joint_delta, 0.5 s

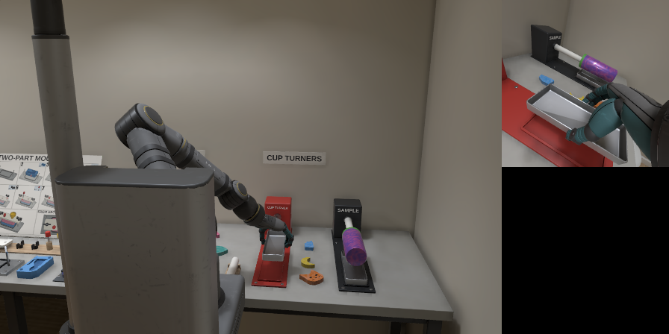R joints -50 47 -62 129 9 6 94, 452 -150 86, 39 -1 -92, -1 -100 0, 54, tips 13 6 105, 18 72 105, 4 73 105. Torso joints 568. Base. Camera -700 -226 613, 96 12 -25, 12 -99 -1

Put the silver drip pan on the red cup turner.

R521567567491539459531485t500511500i500493500m500495499 B500500500
